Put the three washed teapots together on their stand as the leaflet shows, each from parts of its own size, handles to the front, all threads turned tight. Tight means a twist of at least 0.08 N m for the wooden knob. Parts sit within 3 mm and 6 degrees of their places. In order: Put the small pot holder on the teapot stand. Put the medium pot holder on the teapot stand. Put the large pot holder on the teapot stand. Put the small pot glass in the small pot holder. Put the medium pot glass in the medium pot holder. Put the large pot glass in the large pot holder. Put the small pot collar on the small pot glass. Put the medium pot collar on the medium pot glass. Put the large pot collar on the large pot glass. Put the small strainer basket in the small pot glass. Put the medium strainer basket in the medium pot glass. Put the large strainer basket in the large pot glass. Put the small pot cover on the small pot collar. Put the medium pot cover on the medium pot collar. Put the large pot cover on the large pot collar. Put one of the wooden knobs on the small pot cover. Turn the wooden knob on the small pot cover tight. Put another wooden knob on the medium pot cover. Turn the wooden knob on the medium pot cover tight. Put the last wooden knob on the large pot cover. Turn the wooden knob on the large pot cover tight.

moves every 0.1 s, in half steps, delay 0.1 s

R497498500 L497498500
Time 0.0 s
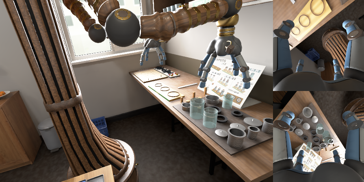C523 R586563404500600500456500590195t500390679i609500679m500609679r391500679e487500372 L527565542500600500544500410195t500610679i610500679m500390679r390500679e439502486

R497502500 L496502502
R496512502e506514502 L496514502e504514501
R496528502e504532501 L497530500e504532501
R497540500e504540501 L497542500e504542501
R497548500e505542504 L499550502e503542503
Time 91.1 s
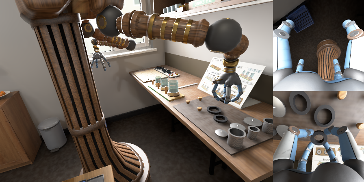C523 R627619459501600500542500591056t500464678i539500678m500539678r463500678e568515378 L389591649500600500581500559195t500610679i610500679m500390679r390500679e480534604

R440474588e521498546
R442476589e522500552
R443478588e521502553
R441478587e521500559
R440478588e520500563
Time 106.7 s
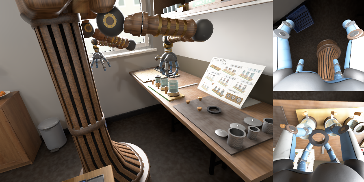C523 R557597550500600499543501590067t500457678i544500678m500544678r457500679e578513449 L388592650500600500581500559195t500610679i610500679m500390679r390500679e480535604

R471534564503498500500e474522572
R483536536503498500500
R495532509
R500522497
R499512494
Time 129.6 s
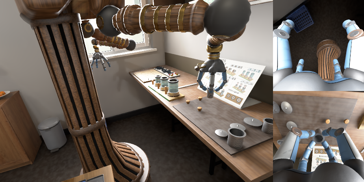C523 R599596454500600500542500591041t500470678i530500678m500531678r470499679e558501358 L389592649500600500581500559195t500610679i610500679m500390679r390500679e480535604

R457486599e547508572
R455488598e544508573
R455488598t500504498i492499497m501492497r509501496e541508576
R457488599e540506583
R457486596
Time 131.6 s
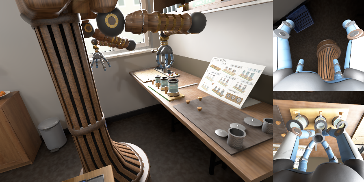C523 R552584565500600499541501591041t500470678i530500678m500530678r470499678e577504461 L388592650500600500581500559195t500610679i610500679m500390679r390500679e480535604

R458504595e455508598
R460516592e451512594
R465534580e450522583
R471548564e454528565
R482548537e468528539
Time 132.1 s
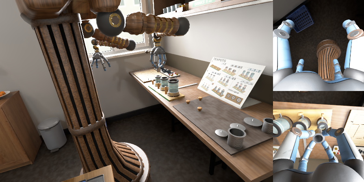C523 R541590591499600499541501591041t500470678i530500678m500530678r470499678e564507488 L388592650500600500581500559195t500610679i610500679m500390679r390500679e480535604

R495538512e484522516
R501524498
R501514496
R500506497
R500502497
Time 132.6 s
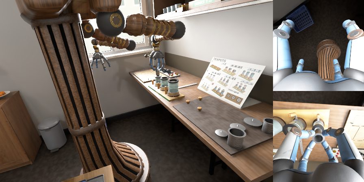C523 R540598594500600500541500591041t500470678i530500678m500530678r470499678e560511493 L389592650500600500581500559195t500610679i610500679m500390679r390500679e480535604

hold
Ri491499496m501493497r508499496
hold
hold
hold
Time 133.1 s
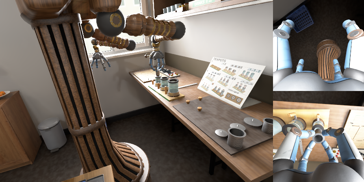C523 R540598594500600500541500591041t500469678i530499678m500530678r470499678e560512493 L388592650500600500581500559195t500610679i610500679m500390679r390500679e480535604

hold
R499498494
R501498493
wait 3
R498500496r508501497
R498504496
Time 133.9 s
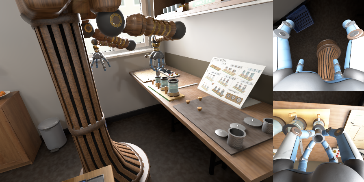C523 R540598594500600500541500591041t500469678i530499678m500530678r470499678e560512492 L388592650500600500581500559195t500610679i610500679m500390679r390500679e480535604

R498508496
R498510499
R498508499
R498508496
R498508496
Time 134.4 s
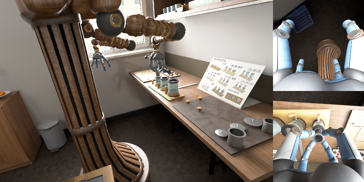C523 R540601594500600500541500591041t500469678i530499678m500530678r470499678e560513492 L388592650500600500581500559195t500610679i610500679m500390679r390500679e480535604

R500510497
R500510497
R500508497
R500508497
R500508497
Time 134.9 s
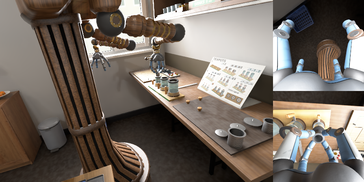C523 R540604594500600500541500591041t500469678i530499678m500530678r470499678e559515492 L388592650500600500581500559195t500610679i610500679m500390679r390500679e480535604

R500508497
R500508497
R498508496
R498508496m500493497r508499497
R500508497
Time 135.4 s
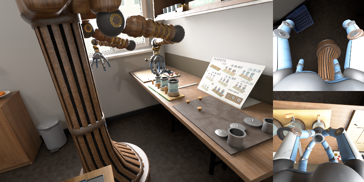C523 R540607594500600500541500591041t500469678i530499678m500530678r470499678e559517492 L388592650500600500581500559195t500610679i610500679m500390679r390500679e480535604

R498508499
R497508497e494500508
R498508496
R500508497
R500508497
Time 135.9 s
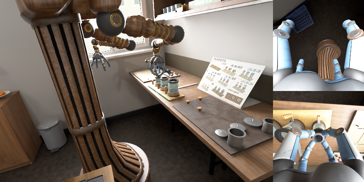C523 R540610594500600500541500591041t500469678i530499678m500530678r469499678e558518493 L388592650500600500581500559195t500610679i610500679m500390679r390500679e480534604

R500506497
hold
hold
Rt500503499i495500498m500496498r505500498
R500498497t500501500i499500500m500499500r501500500
Rt500499500i501500500m500501500r499500500
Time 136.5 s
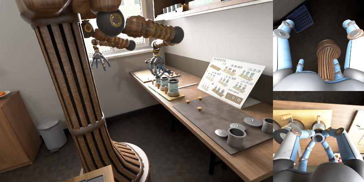C523 R540611594500600500541500591041t500469678i530499678m500530678r470499678e558519493 L388592650500600500581500559195t500610679i610500679m500390679r390500679e480535604

Rt500498500i501500500m500502500r498500500
Ri502500500m500502500r498500500
Rt500497500i503500500m500503500r497500500
Rt500494500i508500500m500506500r493500500
Ri509500500m500506500r492501500
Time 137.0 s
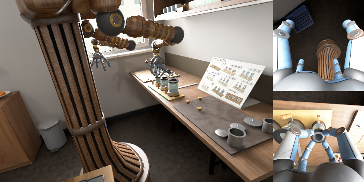C523 R540611594500600500541500591048t500465679i533499678m500533678r466499678e558519493 L388592650500600500581500559195t500610679i610500679m500390679r390500679e480535604

Rt500496500m500505501r495501501
R499488494t500497500i504501501m500504501r497501501
R503462490t500493500i506501501m500508501r494501501
R512442476
R527444445r496500500e538472454
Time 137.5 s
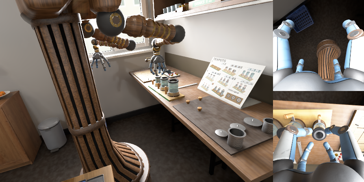C523 R540606592500600500541500591067t500456679i544500679m500543679r457500679e559517492 L388592650500600500581500559195t500610679i610500679m500390679r390500679e480535604

R544458419e549476431
R552474408e549488416
R553488404e543496414
R553494404e536498416
R552500406e530500416
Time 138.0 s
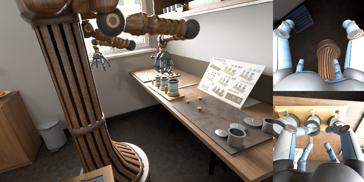C523 R553598570500600501541499591072t500454679i546500679m500546679r455500679e572511470 L389592650500600500581500559195t500610679i610500679m500390679r390500679e480535604

R553504404e526500415
R553504404e523500410
R553504404e517502410
R553506404e513500409
R552504406e509496414
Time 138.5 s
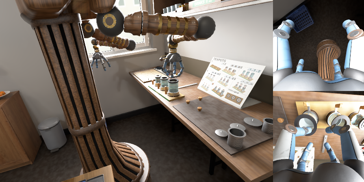C523 R568599544500600501541499591072t500454679i546500679m500546679r455500679e580511443 L388592650500600500581500559195t500610679i610500679m500390679r390500679e480535604

R552504406e505496413
R552504406e500496415
R552504406e496498417
R553504404e492498418
R553504404e490494421
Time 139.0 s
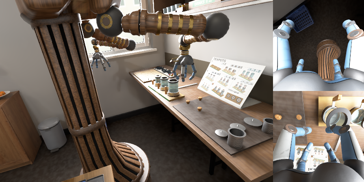C523 R583601518500600501541499591072t500454679i546500679m500546679r455500679e581510417 L388592650500600500581500559195t500610679i610500679m500390679r390500679e480535604

R552506406e487494425
R552506406e485494428
R552504406e482492431
R551504407
R551504407
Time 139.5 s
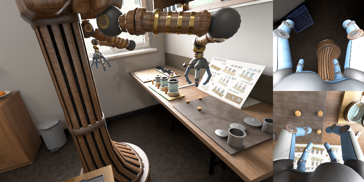C523 R598602491500600500541500591072t500454679i546500679m500546679r455500679e576507394 L389592650500600500581500559195t500610679i610500679m500390679r390500679e480535604

R551504407e478496442
R551504407e476492444
R552504406e477494450
R552504406e477496455
R551502407e476498457
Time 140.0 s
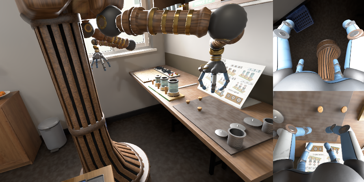C523 R613604465500600500541500591072t500454679i546500679m500546679r455500679e569506376 L389592649500600500581500559195t500610679i610500679m500390679r390500679e480535604

R551502407e480498465
R551504407e480498468
R551504407e480500471
R551504407e484500476
R551504407e485500480
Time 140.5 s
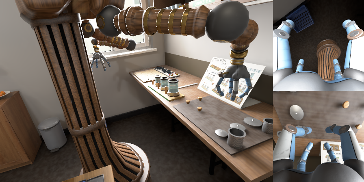C523 R628605439500600501541500591072t500454679i546500679m500546679r455500679e562505364 L389591649500600500581500559195t500610679i610500679m500390679r390500679e480535604

R551506407e489504485
R550506409e492508491
R551508410e497510497
R551514410e499516504
R547520415e499522507
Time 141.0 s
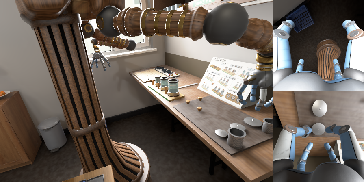C523 R643608413499600501541500591072t500454679i546500679m500546679r455500679e559507360 L389591649500600500581500559195t500610679i610500679m500390679r390500679e480535604

R540530427e504522514
R526538446e509526518
R513532475e507520516
R501524496
R497512503
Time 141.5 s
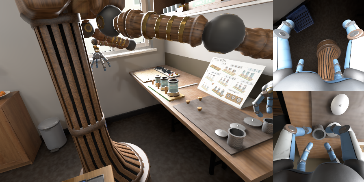C523 R652617398499600501541500591072t500454679i546500679m500546679r455500679e559513362 L389591649500600500581500559195t500610679i610500679m500390679r390500679e480535604

R497506500
R497502500
R497500500
hold
hold
hold
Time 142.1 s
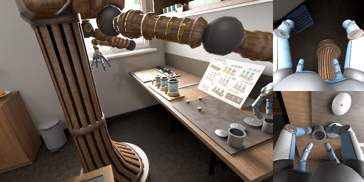C523 R652619398500600500541500591072t500454679i546500679m500546679r455500679e559514363 L389591649500600500581500559195t500610679i610500679m500390679r390500679e480535604

hold
R496498502
R496496505
R496496505
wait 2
R497506500
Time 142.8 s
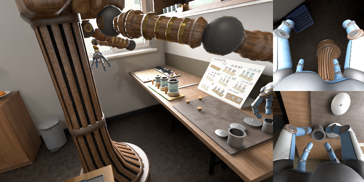C523 R652619399500600500541500591072t500454679i546500679m500546679r455500679e559514363 L389591649500600500581500559195t500610679i610500679m500390679r390500679e480535604

R497514500
R496514502
R497512500
R497508500
R497504500t500503500i497500500m500496500r504500500
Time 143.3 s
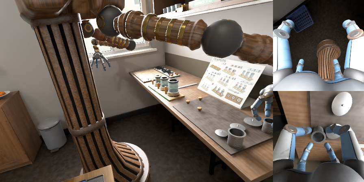C523 R651623399500600500541500591072t500454679i546500679m500546679r455500679e559516364 L389591649500600500581500559195t500610679i610500679m500390679r390500679e480535604

R499502502t500508500i491500500m500490500r509500500
R499502502t500512500i487500500m500487500r513500500
Rt500503500i498500499m500497499r502500499
Rt500503498i494500497m500494497r506500497
Rt500505497i491500496m500490496r509500496
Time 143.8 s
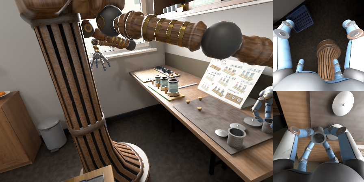C523 R652624399500600500541500591055t500463679i538500679m500537680r463500680e559517364 L389591649500600500581500559195t500610679i610500679m500390679r390500679e480535604

Rm500491497
Ri493500498
hold
R497492500m501493497
R496466502
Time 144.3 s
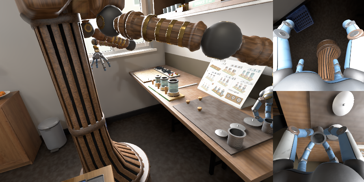C523 R651624399500600500541500591053t500463678i537500678m500536678r464500678e559517364 L389591649500600500581500559195t500610679i610500679m500390679r390500679e480535604

R492436506e500462487
R483414520e503448484
R474408538e501448486
R464418556e502454491
R455434570
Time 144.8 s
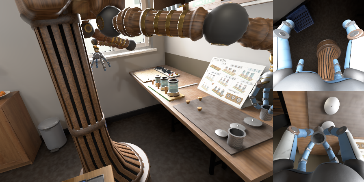C523 R648605405501600500541500591053t500463678i537500678m500536678r464500678e558507359 L389591649500600500581500559195t500610679i610500679m500390679r390500679e480535604

R449452580
R447464586e511484512
R443474591502498501500e516486518
R442482592e518492522
R442488592e519494524
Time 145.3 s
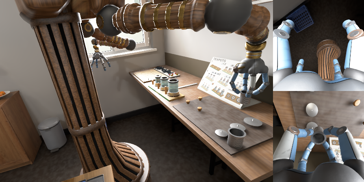C523 R634594428501600500541500591053t500463678i537500678m500536678r464500678e558499358 L389591649500600500581500559195t500610679i610500679m500390679r390500679e480534604

R443490591e523496529
R443490591e526504537
R443488591i492499497m499493497e528500541
R440492591e528506544
R443490591e529508547
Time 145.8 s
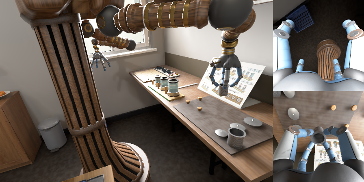C523 R618592453501600500541500591053t500463678i537500678m500536678r464500678e564497366 L389592649500600500581500559195t500610679i610500679m500390679r390500679e480535604

R443490591e530500551
R442494589e531504557
R443492591m500494498e530506558
R443490591e530508567
R443492588e529508571
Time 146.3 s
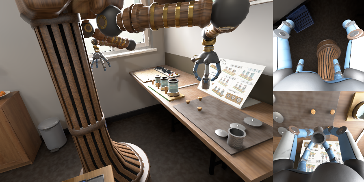C523 R603590479501600500541500591053t500463678i537500678m499536678r464500678e572497379 L389592650500600500581500559195t500610679i610500679m500390679r390500679e480535604

R443490588e527508571
R444490589e526508579
R443492591e525502583
R443492588
R443490588
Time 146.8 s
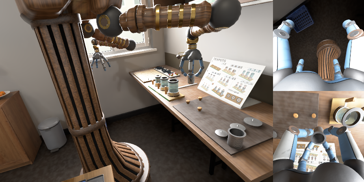C523 R587588505500600500541500591053t500463678i537500678m500536678r464500678e579498400 L389592650500600500581500559195t500610679i610500679m500390679r390500679e480535604

R443490588e514508590
R443490588e510502594
R444490589e506504593
R444492589e502508592
R444494586e497508598
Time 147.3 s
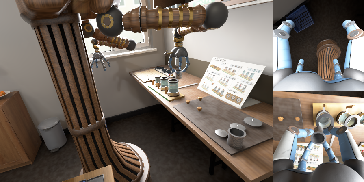C523 R572586530500600500541500591053t500463678i537500678m500536678r464500678e582499425 L389592650500600500581500559195t500610679i610500679m500390679r390500679e480535604

R444494586e492506597
R444496586t500505498i493500497r507499497e488508594
R444500586e482510597
R447508580e478516593
R451516571e477516577
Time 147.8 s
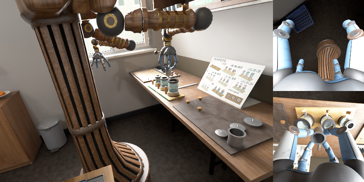C523 R556586555500600499541501591053t500463678i537500678m499536678r464499678e580500452 L388592650500600500581500559195t500610679i610500679m500390679r390500679e480535604

R469520547
R484520523
R495514506
R498510499
R500506497
